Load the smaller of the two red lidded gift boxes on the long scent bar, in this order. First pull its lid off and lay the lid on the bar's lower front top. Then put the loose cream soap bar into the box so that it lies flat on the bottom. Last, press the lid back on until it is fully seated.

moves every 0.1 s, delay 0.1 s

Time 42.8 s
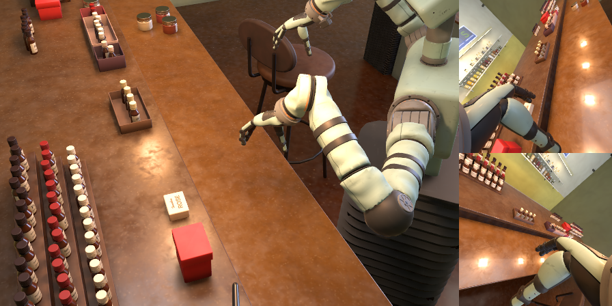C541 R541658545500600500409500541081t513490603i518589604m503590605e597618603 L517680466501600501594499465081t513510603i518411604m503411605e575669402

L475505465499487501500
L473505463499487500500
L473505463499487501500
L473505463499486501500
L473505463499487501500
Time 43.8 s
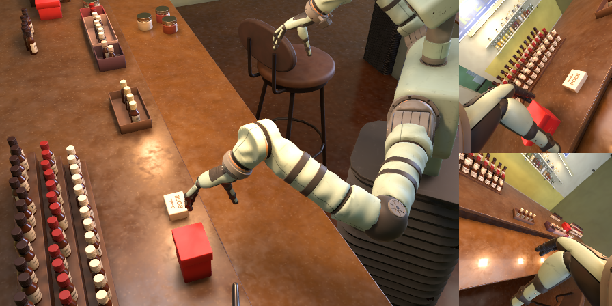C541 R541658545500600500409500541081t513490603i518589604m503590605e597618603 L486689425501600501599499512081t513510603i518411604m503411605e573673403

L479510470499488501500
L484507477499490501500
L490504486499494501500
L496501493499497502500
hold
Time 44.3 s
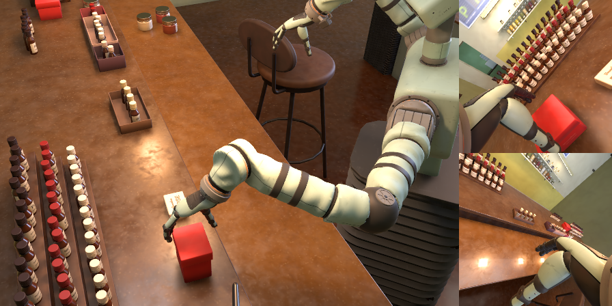C541 R541658545500600500409500541081t513490603i518589604m503590605e597618603 L476694412501600500595499530081t513510603i518411604m503411605e569670405

hold
L502497500500500500500
hold
hold
L501501501
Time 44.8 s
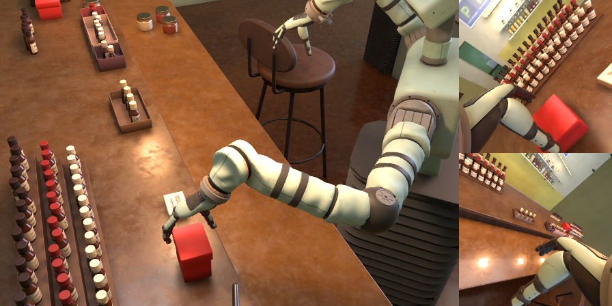C541 R541658545500600500409500541081t513490603i518589604m503590605e597618603 L476693412500600500595500530081t513510603i518411604m503411605e569670405

L502505501
L502510501
L502515500
L502515500
L502511501500499500500
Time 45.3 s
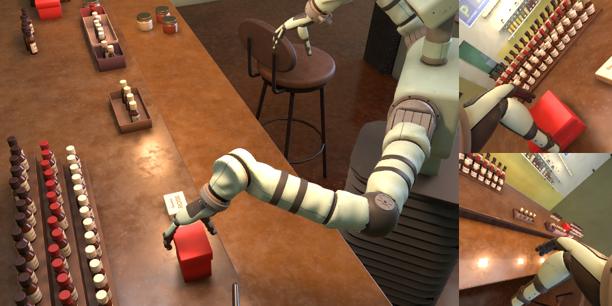C541 R541658545500600500409500541081t513490603i518589604m503590605e597618603 L476700412500600500595500531081t513510603i518411604m503411605e569673405

L502506501
hold
hold
L502498500
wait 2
L503496501
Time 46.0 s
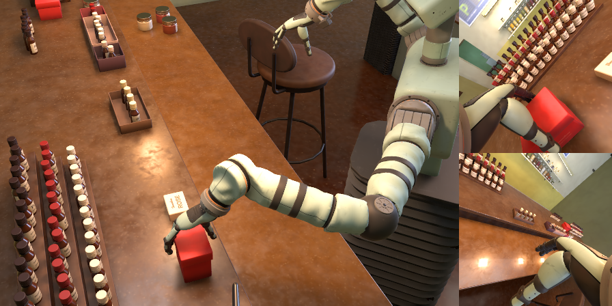C541 R541658545500600500409500541081t513490603i518589604m503590605e597618603 L476703412500600500595500531081t513510603i518411604m503411605e570675405

hold
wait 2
L502498500t500495501i500505501m500505500
hold
Lt500496501i500505501m500505500
Lt500494500i500505500m500505500
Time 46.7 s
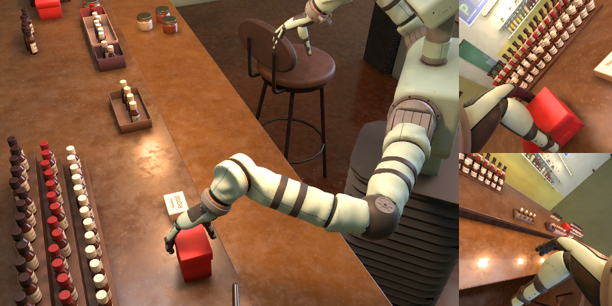C541 R541658545500600500409500541081t513490603i518589604m503590605e597618603 L476702412500600500595500531080t513507604i518415605m503414605e570674405

Li500505500m500505500
Lt500495500i500504500m500505500
Lt500495500i500504500m500505500
Lt500499500i500499500m500505500
Lt500497500i500501500m500501500
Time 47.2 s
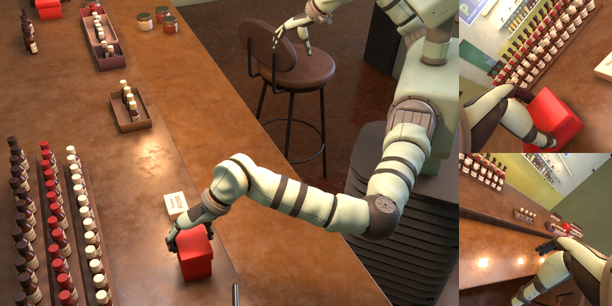C541 R541658545500600500409500541081t513490603i518589604m503590605e597618603 L476702412500600500595500531068t513501604i518421605m504420605e570674405

Lt500490501i500505501m500502500
Lt500483501i500510501m500504500
Lt500481500i500511501m500506500
Li500512500m500507500
hold
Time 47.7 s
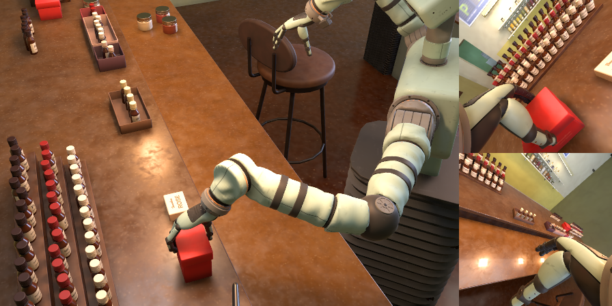C541 R541658545500600500409500541081t513490603i518589604m503590605e597618603 L476702412500600500595500531065t513499605i518421606m504421605e570674405

hold
Li499511501
hold
L502497501
hold
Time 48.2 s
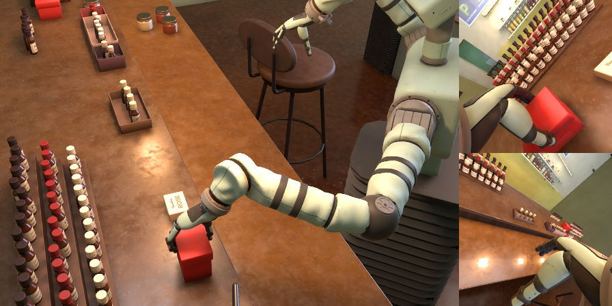C541 R541658545500600500409500541081t513490603i518589604m503590605e597618603 L476702412500600500595500531065t513499605i518422606m503421605e570674405

L502498501
hold
hold
L502494501
L502490501
L502488500
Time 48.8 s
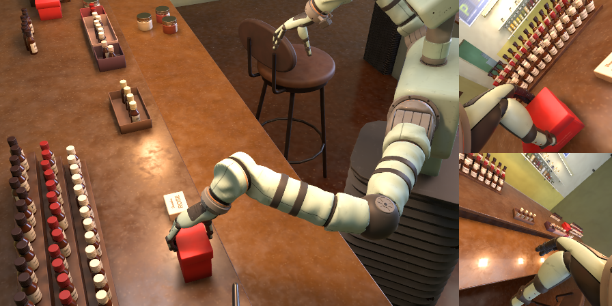C541 R541658545500600500409500541081t513490603i518589604m503590605e597618603 L476701412500600500595500531065t513499605i517422606m503421605e570674405

L502487500
L502485501
L502483501
L502484500
L502487501
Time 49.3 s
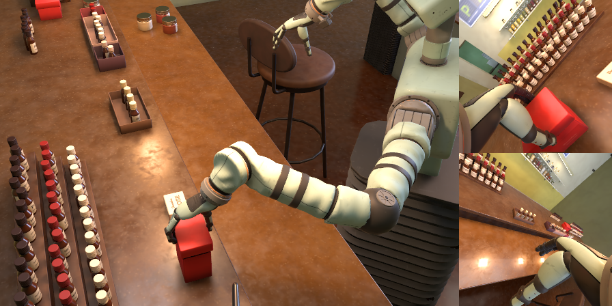C541 R541658545500600500409500541081t513490603i518589604m503590605e597618603 L476694412500600500595500531065t513499605i517422606m503421605e569670405

L502492501
hold
hold
L507498503
L515499505
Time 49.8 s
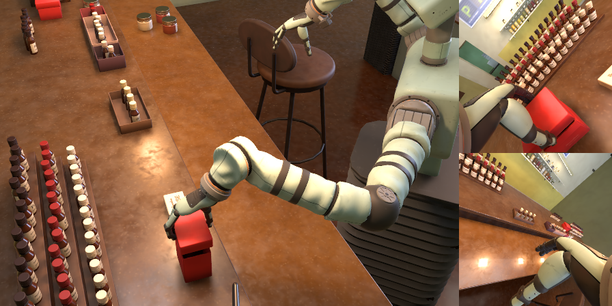C541 R541658545500600500409500541081t513490603i518589604m503590605e597618603 L477692412500600500595500531065t513499605i517422606m503421605e569668405

L526500509
L537500513
L544500516500499500500
L548501517
L549504517500499499500
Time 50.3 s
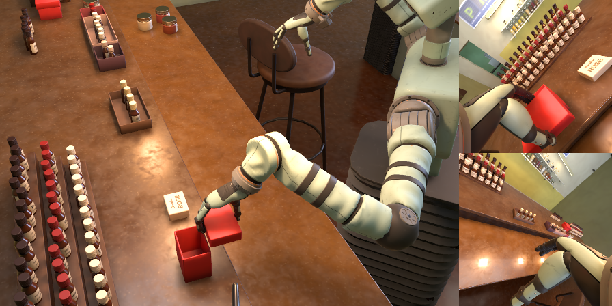C541 R542658545500600500409500541081t513490603i518589604m503590605e597618603 L494693418499600500595501532065t513499605i517422606m503421605e579676401

L548509517
L544518516500499499500
L538527514e528524498
L528536510501499499500e525531502
L519543507501499499500e521532506
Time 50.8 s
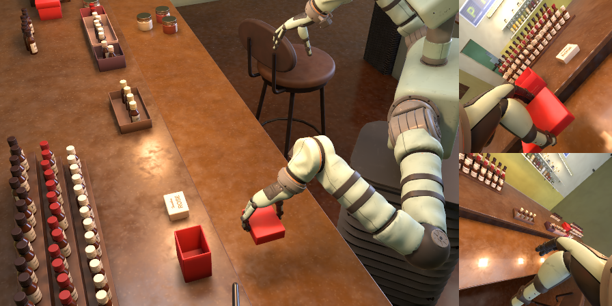C541 R542658545500600500409500541081t513490603i518589604m503590605e597618603 L517703426499600499594501534065t513499605i517422606m503421605e596688397

R501498500 L510547505e517533509
L504549502500499499500e514535512
L502547501e513534514
L502543501e513530515
L502535501
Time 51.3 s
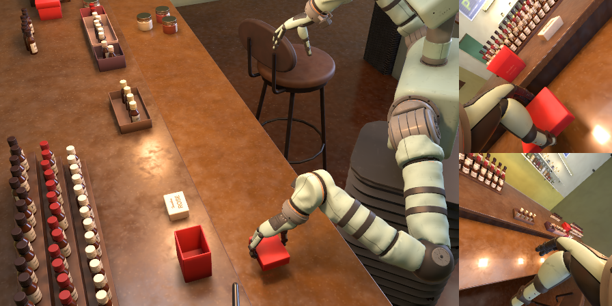C541 R541658545500600500409500541081t513490603i518589604m503590605e597618603 L521730427500600500593500536065t513499605i517422606m503421605e606707403

L502524501
L501515500
L501509500
L501504501
hold
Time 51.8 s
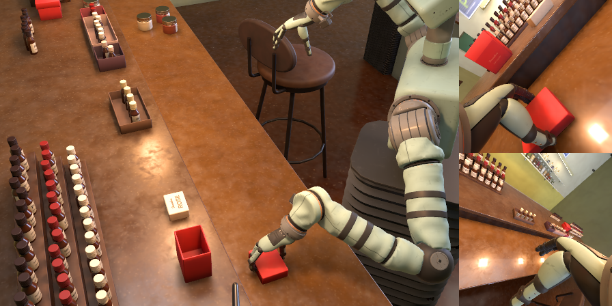C541 R541658545500600500409500541081t513490603i518589604m503590605e597618603 L521742428500600499594500535065t513499605i517422606m503421605e610715407

hold
hold
hold
L501498500500499500500
L500498500
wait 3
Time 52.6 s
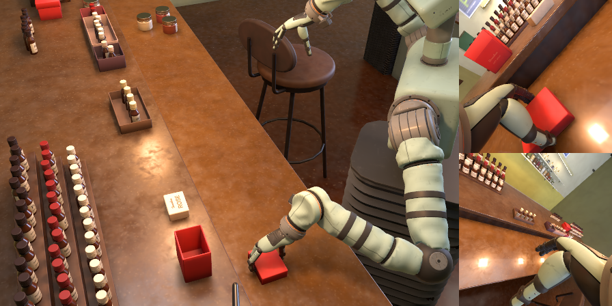C541 R541658545500600500409500541081t513490603i518589604m503590605e597618603 L521742427500600500593500536066t513500604i517421606m503421605e609715407

Lt500491500i500505500m500503500
Lt500501500i500501500m500501500
Li500499500m500499500
Lt500501500i500498500m500498500
Lt500501500i500497500m500497500
Lt500502500i500497500m500497500
Lt500507500i500494500m500493500
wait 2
Li500499500
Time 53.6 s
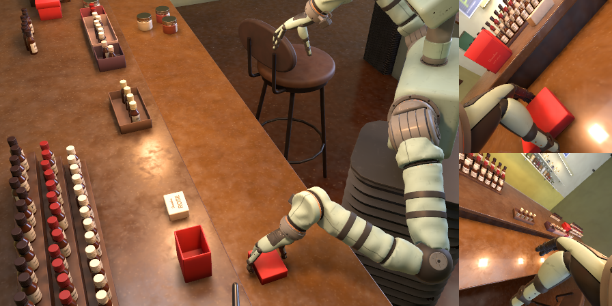C541 R541658545500600500409500541081t513490603i518589604m503590605e597618603 L521742427500600500593500536081t512508604i518414605m503413605e609715407

hold
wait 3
L502493500
L501485500
L500473502
L498463503500501500500
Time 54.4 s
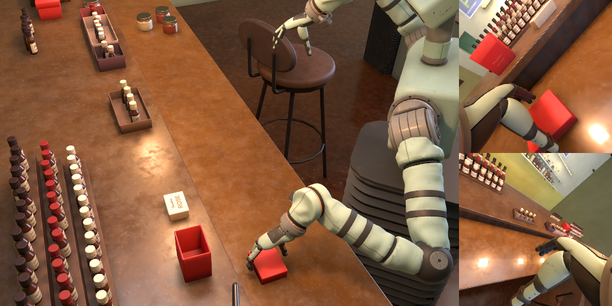C541 R541658545500600500409500541081t513490603i518589604m503590605e597618603 L521738427500600500593500536081t512508604i518413605m503412605e609713406

L496456503
L495451503
L495449504500501500500
L494450505
L488453507500501500500e474467495
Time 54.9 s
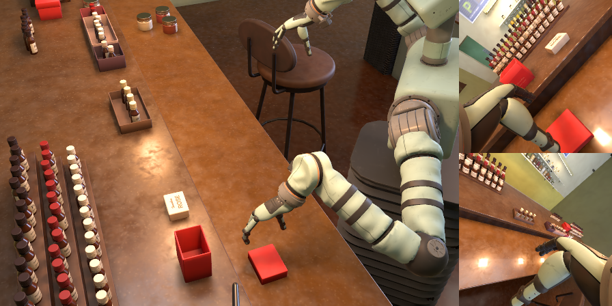C541 R541658545500600500409500541081t513490603i518589604m503590605e597618603 L517713429500600500594500535081t512508604i518413605m503412605e599697399

L481457509e470466499
L472466514500501501500
L465475518500502501500
L460486521
L458494522
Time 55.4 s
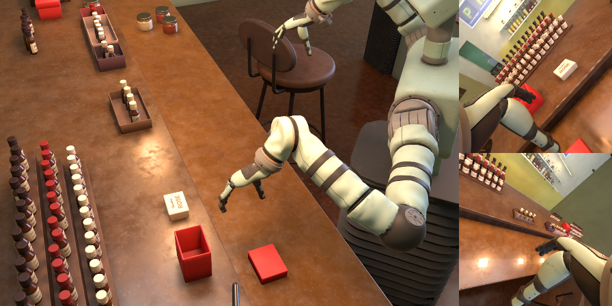C541 R541658545500600500409500541081t513490603i518589604m503590605e597618603 L502694436501600500595499532081t512508604i518413605m503412605e582676399

L463498519500501501500
L469499516
L472499514501501501500e488423535
L467498513e484416556
L459498518e471448562
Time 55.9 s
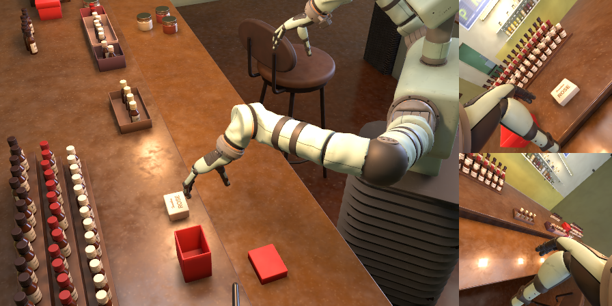C541 R541658545500600500409500541081t513490603i518589604m503590605e597618603 L482694445501600500595499532081t512508604i518413605m503412605e569644412

L457506524500502501500e464483554
L461516520
L476527511501501501500
L491534503
L500527499
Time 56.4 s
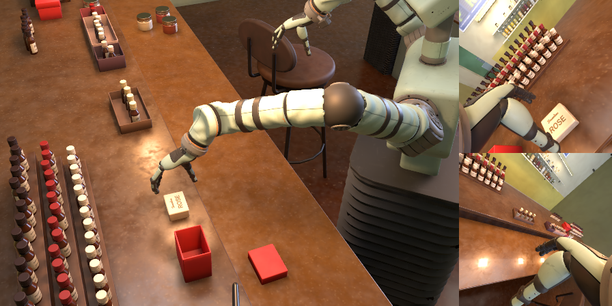C541 R541658545500600500409500541081t513490603i518589604m503590605e597618603 L463702455501600500595499531081t512508604i518413605m503412605e553632439

L503515499
L503506500
hold
hold
hold
